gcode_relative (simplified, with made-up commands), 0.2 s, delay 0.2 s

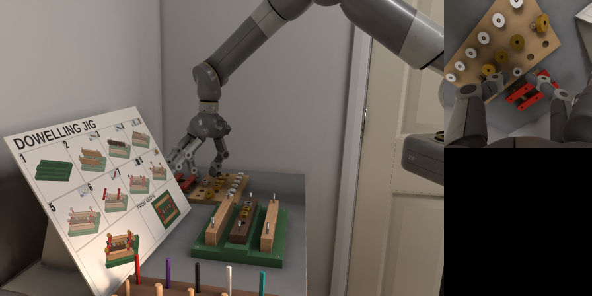R 574 -383 924, 5 2 -100, 93 37 5, 28, tips 0 -27 176, 30 125 157, 0 25 178, -30 125 157. Base. Camera 743 673 1243, -20 -95 -23, -98 20 2

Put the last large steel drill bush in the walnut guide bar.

G91 G1 X0.2 Y-0.1 Z-9.5 A0.0 B0.0 C0.0 S27.7
